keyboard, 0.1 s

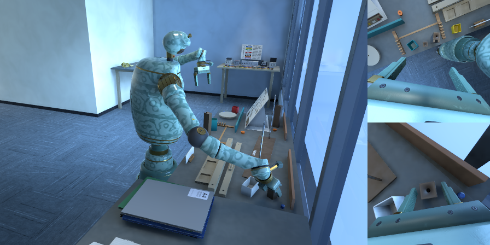R 435 707 992, 50 80 34, 56 0 -83, 61. L 147 364 1805, 11 98 -16, -80 -1 -60, 110. Base. Camera 744, 1 35 94, 100 -2 0

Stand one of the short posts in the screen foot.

R> f1
